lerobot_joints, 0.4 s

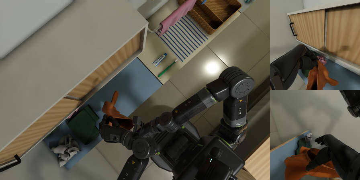R joints 146 18 -112 115 91 -20 -13, 427 118 269, 67 23 -70, -32 95 0, 96, tips 15 -9 124, 21 103 125, 4 103 125, -13 103 122, -28 102 104. L joints 144 33 -93 102 72 -101 122, 540 149 423, 55 -19 -81, -57 -80 -20, 0, tips 15 -42 124, 21 -53 126, 4 -46 125, -12 -47 122, -28 -49 110. Torso joints 186. Base. Camera 476 50 1179, 8 -9 -99, -71 -70 0
{"right_j1.pos": 146.4, "right_j2.pos": 18.0, "right_j3.pos": -111.8, "right_j4.pos": 114.9, "right_j5.pos": 91.4, "right_j6.pos": -19.9, "right_j7.pos": -12.8, "right_grip.pos": 100, "right_thumb_x.pos": 14.5, "right_thumb_y.pos": -9.4, "right_thumb_z.pos": 123.8, "right_index_x.pos": 21.2, "right_index_y.pos": 102.5, "right_index_z.pos": 125.3, "right_middle_x.pos": 4.1, "right_middle_y.pos": 102.8, "right_middle_z.pos": 125.5, "right_ring_x.pos": -12.9, "right_ring_y.pos": 103.2, "right_ring_z.pos": 121.9, "right_little_x.pos": -28.1, "right_little_y.pos": 102.0, "right_little_z.pos": 103.6, "left_j1.pos": 143.7, "left_j2.pos": 33.2, "left_j3.pos": -93.4, "left_j4.pos": 102.3, "left_j5.pos": 71.8, "left_j6.pos": -100.6, "left_j7.pos": 122.3, "left_grip.pos": 0, "left_thumb_x.pos": 15.4, "left_thumb_y.pos": -42.4, "left_thumb_z.pos": 124.5, "left_index_x.pos": 20.6, "left_index_y.pos": -53.4, "left_index_z.pos": 126.5, "left_middle_x.pos": 4.0, "left_middle_y.pos": -46.5, "left_middle_z.pos": 125.4, "left_ring_x.pos": -12.4, "left_ring_y.pos": -47.2, "left_ring_z.pos": 121.9, "left_little_x.pos": -27.7, "left_little_y.pos": -48.6, "left_little_z.pos": 109.6, "t1.pos": 186.2, "forward.pos": 0.0, "left.pos": 0.0, "turn_left.pos": 0.0}

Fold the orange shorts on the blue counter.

{"right_j1.pos": 144.4, "right_j2.pos": 16.4, "right_j3.pos": -113.7, "right_j4.pos": 113.1, "right_j5.pos": 88.1, "right_j6.pos": -18.1, "right_j7.pos": -11.5, "right_grip.pos": 100, "right_thumb_x.pos": 14.6, "right_thumb_y.pos": -9.5, "right_thumb_z.pos": 124.1, "right_index_x.pos": 21.2, "right_index_y.pos": 102.5, "right_index_z.pos": 125.5, "right_middle_x.pos": 4.1, "right_middle_y.pos": 103.1, "right_middle_z.pos": 125.4, "right_ring_x.pos": -12.8, "right_ring_y.pos": 102.6, "right_ring_z.pos": 121.8, "right_little_x.pos": -28.0, "right_little_y.pos": 102.3, "right_little_z.pos": 103.9, "left_j1.pos": 143.7, "left_j2.pos": 33.2, "left_j3.pos": -93.4, "left_j4.pos": 102.3, "left_j5.pos": 71.8, "left_j6.pos": -100.6, "left_j7.pos": 122.3, "left_grip.pos": 0, "left_thumb_x.pos": 19.3, "left_thumb_y.pos": -74.2, "left_thumb_z.pos": 108.1, "left_index_x.pos": 19.0, "left_index_y.pos": -31.9, "left_index_z.pos": 117.2, "left_middle_x.pos": 4.8, "left_middle_y.pos": -37.6, "left_middle_z.pos": 120.7, "left_ring_x.pos": -12.4, "left_ring_y.pos": -47.1, "left_ring_z.pos": 121.9, "left_little_x.pos": -27.7, "left_little_y.pos": -48.5, "left_little_z.pos": 109.6, "t1.pos": 186.1, "forward.pos": -0.1, "left.pos": 0.0, "turn_left.pos": 0.0}
